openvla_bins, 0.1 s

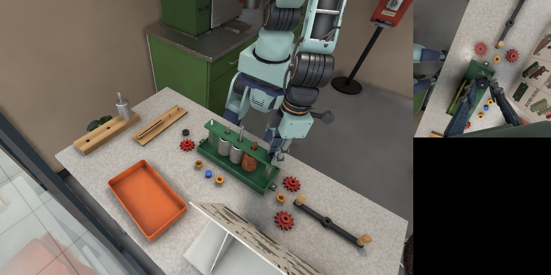R 204 50 655, -3 67 74, 6 74 -67, 29. Base. Camera 671, 2 -67 -75

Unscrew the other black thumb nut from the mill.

128 128 128 130 99 94 0 128 128 128
